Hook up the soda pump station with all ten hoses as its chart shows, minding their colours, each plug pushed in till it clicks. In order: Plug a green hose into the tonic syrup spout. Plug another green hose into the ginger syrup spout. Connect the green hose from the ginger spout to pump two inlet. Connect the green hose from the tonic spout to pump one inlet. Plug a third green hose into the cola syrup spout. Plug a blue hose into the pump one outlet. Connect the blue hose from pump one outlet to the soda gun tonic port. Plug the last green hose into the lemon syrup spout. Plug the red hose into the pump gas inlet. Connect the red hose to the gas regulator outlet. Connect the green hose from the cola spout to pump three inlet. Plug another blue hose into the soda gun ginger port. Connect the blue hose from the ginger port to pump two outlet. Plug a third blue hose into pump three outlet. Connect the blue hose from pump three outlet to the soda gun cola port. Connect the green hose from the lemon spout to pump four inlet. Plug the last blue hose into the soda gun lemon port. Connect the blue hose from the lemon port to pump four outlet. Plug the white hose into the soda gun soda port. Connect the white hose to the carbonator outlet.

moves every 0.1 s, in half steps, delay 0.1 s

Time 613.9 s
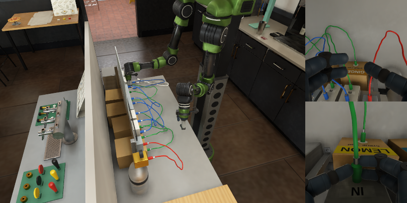C542 R443762593494600498531500405008t500488626i512511630m488513630e533701606 L538721444496598518505518402022t500520630i512481630m488481631e586703512

Rt500500499i500501499m500499499
Rt500493503i500507501m500505501
Rt500492503i500508500m500506500
Rt500492503i500507500m500506500
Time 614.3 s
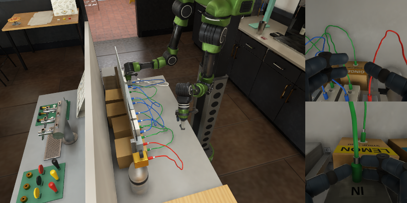C542 R443761593494600498531500405017t500482628i512517630m488517631e533701606 L538721444496598518505518402022t500520630i512481630m488481631e586703512

Rt500496501i500503500m500503500
Rt500499500m500501500
Rt500501500
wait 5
R502496501
R500482500
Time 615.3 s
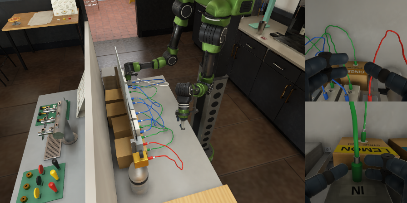C542 R443761593494600498531500405023t500480629i512520630m488520631e533701606 L538721444496598518505518402022t500520630i512481630m488481631e586703512

R504464501
R531448509
R559444522
R563452556
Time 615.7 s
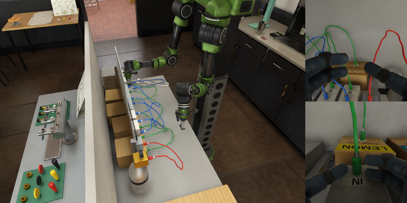C542 R446755594494600498531500405023t500480629i512520630m488520631e538702607 L538721444496598518505518402022t500520630i512481630m488481631e586703512

R548464588
R526478614500502500500
R510484624
R502488628500502503500
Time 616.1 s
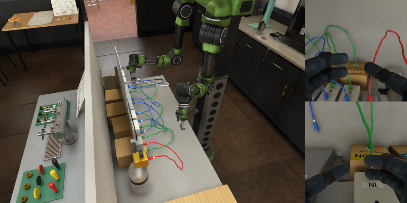C542 R453749609494600497531499405023t500480629i512520630m488520631e546703612 L538721444496598518505518402022t500520630i512481630m488481631e586703512

R500488628
R502494628
R502502625502502501500
R502534602
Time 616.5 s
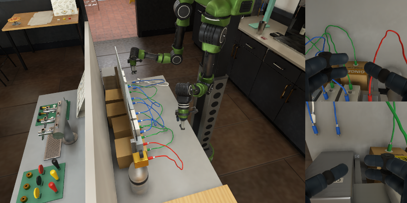C542 R452747632493600497530499405023t500480629i512520630m488520631e547703613 L538721444496598518505518402022t500520630i512481630m488481631e586703512

R501572577
R501604544
R501620518
R502626504
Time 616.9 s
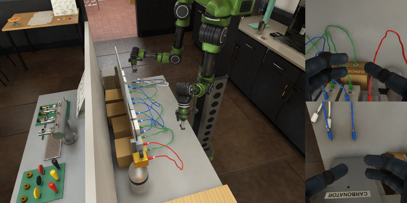C542 R452761645494600497530499405023t500480629i512520630m488520631e546703614 L538721444496598518505518402022t500520630i512481630m488481631e586703512

R503628500
R501628498
R501624498
R504612498
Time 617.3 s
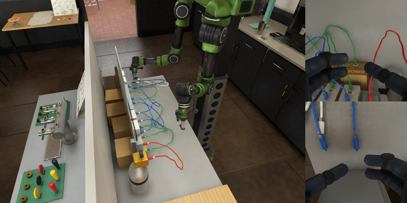C542 R452781646494600497530499404023t500480629i512520630m488520631e543703615 L538721444496598518505518402022t500520630i512481630m488481631e586703512

R504590498
R503556500
hold
hold
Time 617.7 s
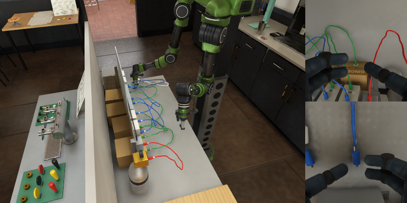C542 R452799645493600497530499405023t500480629i512520630m488520631e536702616 L538721444496598518505518402022t500520630i512481630m488481631e586703512

hold
R501518498
R500536497500502503500
R501544498
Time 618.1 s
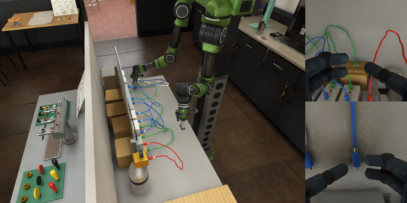C542 R452800645493600498530500405023t500480629i512520630m488520631e535702616 L538721444496598518505518402022t500520630i512481630m488481631e586703512

R500538500
R500532500
R502526501
R502516501
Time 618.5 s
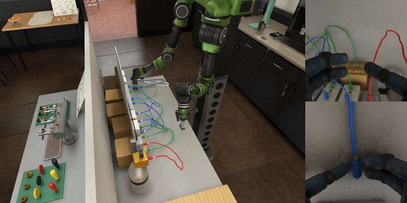C542 R452808645492600498529500404023t500480629i512520630m488520631e529700617 L538721444496598518505518402022t500520630i512481630m488481631e586703512

hold
hold
Rt500503501i500496500m500496500
Rt500504501m500495500
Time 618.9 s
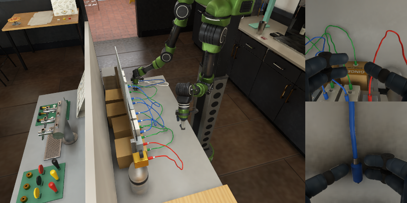C542 R452809645492600498529500404022t500480629i512520630m488520631e528700618 L538721444496598518505518402022t500520630i512481630m488481631e586703512

Ri500496500m500495500
R504504498t500504501i500496500m500495500
Rt500504501i500496500m500495500
Rt500499501i500496501m500501500
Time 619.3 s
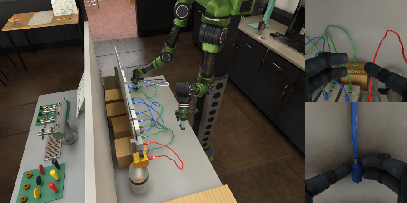C542 R452809646492600498529501404013t500485629i512515630m488515631e528700618 L538721444496598518505518402022t500520630i512481630m488481631e586703512

Ri500498500m500501499
Rt500507496i500496497m500493496
Rt500514491i500491495m500487494
Rt500519487i500487492m500484492
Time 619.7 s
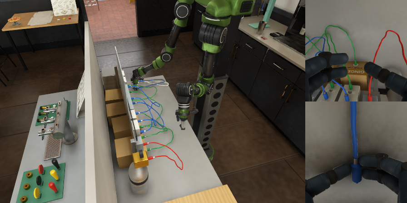C542 R452809645492600498529500404010t500486628i512512630m488513630e528700617 L538721444496598518505518402022t500520630i512481630m488481631e586703512

hold
Rt500516489
hold
hold
hold
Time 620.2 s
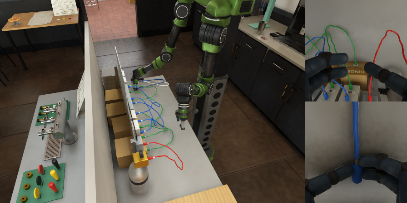C542 R452809645492600498529500404008t500488627i512512629m488513630e528700618 L538721444496598518505518402022t500520630i512481630m488481631e586703512

hold
hold
hold
hold
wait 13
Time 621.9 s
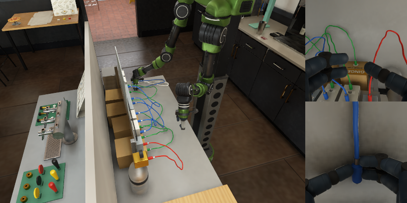C542 R452809645492600498529500404008t500488627i512512629m488513630e528700618 L538721444496598518505518402022t500520630i512481630m488481631e586703512

hold
hold
hold
hold
hold
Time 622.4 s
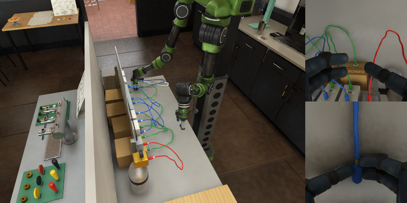C542 R452809645492600498529500404008t500488627i512512629m488513630e528700618 L538721444496598518505518402022t500520630i512481630m488481631e586703512

R503490500
R504480501
R506466499
R516454499
R534430498
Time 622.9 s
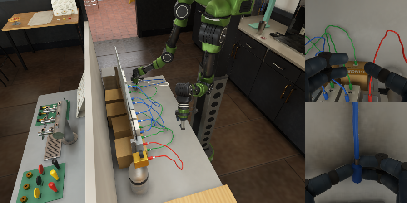C542 R452806645492600498529500404008t500488627i512512629m488513630e533701617 L538721444496598518505518402022t500520630i512481630m488481631e586703512

R554410496
R568396494498500499500
R572390495
R574390496498498499500
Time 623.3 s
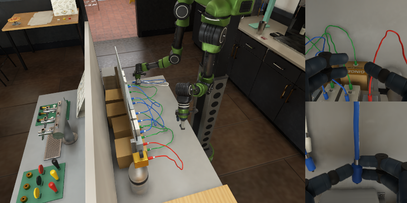C542 R461790645492600498529500404008t500488627i512512629m488513630e553703613 L538721444496598518505518402022t500520630i512481630m488481631e586703512

R574390496
R575392495
R573390493498500499500
R570392488
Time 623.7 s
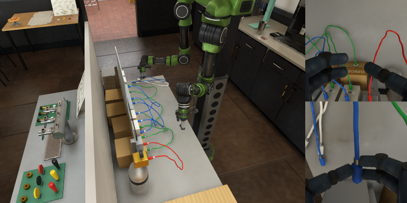C542 R473772644492600497529500404008t500488627i512512629m488513630e565703610 L538721444496598518505518402022t500520630i512481630m488481631e586703512

R561392476
R543394457498498499500
R523396437
R520402422497498498500
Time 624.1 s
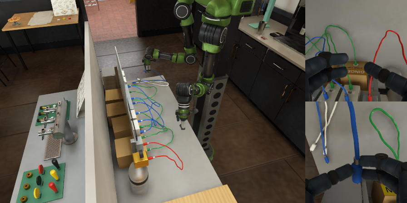C542 R484750639492600497530499405008t500488627i512512629m488513630e579700609 L538721444496598518505518402022t500520630i512481630m488481631e586703512

R527412412
R545432409
R564454413
R592476437
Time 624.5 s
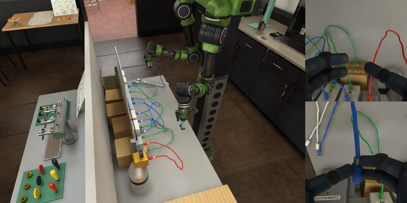C542 R490736623493600496531498405008t500488627i512512629m488513630e585698617 L538721444496598518505518402022t500520630i512481630m488481631e586703512

R610490461
R612498470497500498500
R598498462
R567496436496496502500
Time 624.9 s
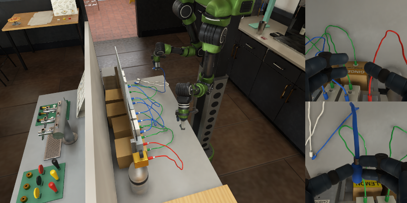C542 R509734615493600495530498405008t500488627i512512629m488513630e599689631 L538721444496598518505518402022t500520630i512481630m488481631e586703512

R538494411495492506500
R519492391490486513500
R510492379484478521500
R509490373478472526500
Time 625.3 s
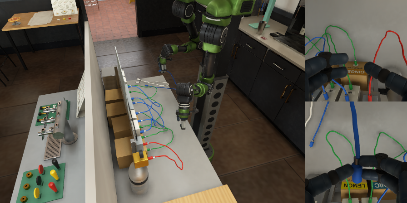C542 R516732600487599491536497407008t500488627i512512629m488513630e585689652 L538721444496598518505518402022t500520630i512481630m488481631e586703512

R510482372473472525500
R510472372473474522500
R509464373474476518500
R508462375477480513500
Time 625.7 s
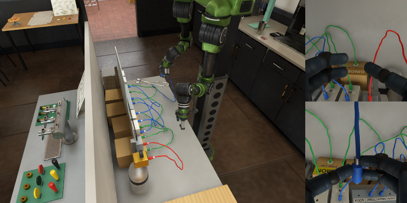C542 R517729577475593474552490415008t500488627i512512629m488513630e566692655 L538721444496598518505518402022t500520630i512481630m488481631e586703512

R504464377480484510500
R495474375482488507500
R485484375486490505500
R470494378492494501500
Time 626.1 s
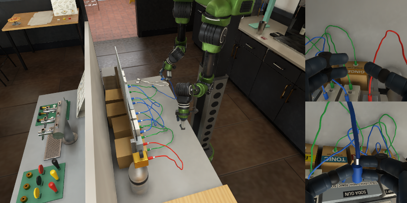C542 R517723554473588461561484422008t500488627i512512629m488513630e558699640 L538721444496598518505518402022t500520630i512481630m488481631e586703512

R455500382
R436504390501502496500
R422506397505506494500
R415516407507508490500
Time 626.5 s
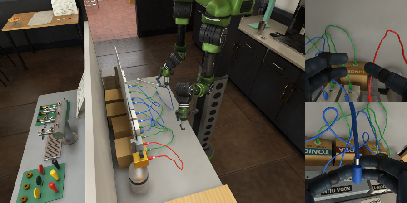C542 R509724533475588459561482423008t500488627i512512629m488513630e554703616 L538721444496598518505518402022t500520630i512481630m488481631e586703512

R412532414508512486500
R415552430512516481500
R419572445517520478500
R423588459521522476500
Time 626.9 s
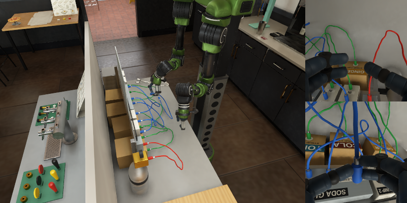C542 R493731517480592467553482417008t500488627i512512629m488513630e545701594 L538721444496598518505518402022t500520630i512481630m488481631e586703512

R424596467525524474500
R431580475523522477500
R436554481522520481500
R447530487517514488500
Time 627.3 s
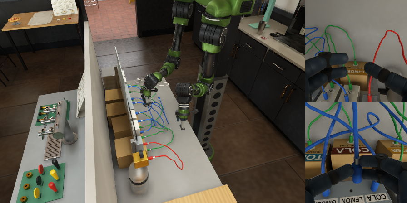C542 R480747511491598484539488408008t500488627i512512629m488513630e533694577 L538721444496598518505518402022t500520630i512481630m488481631e586703512

R458514493510510493500
R475506496505504496500
hold
hold
